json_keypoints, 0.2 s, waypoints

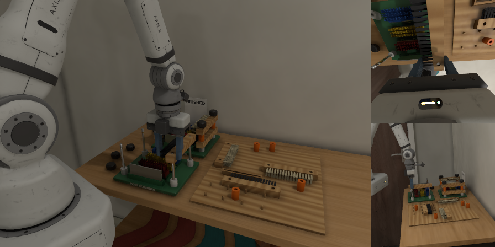R 421 20 118, -1 2 -100, 34 -94 -2, 51. Camera -41 -498 491, 66 65 -38, 69 -72 -2
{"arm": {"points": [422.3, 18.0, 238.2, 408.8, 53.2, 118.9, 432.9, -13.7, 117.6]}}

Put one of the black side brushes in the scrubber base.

{"arm": {"points": [423.0, 17.1, 228.2, 410.4, 48.7, 109.1, 431.3, -9.2, 107.4]}}
